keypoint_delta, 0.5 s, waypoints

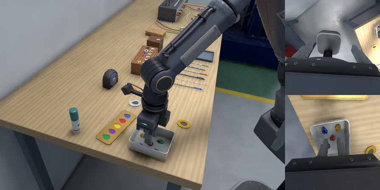R 51 518 447, 0 100 0, 44 0 90, 23. L 282 286 195, 0 100 0, -59 0 81, 110. Camera 555, 3 63 78, 100 -5 0

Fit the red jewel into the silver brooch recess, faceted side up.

R501522500499500500499500500 L500500500501500500501500500
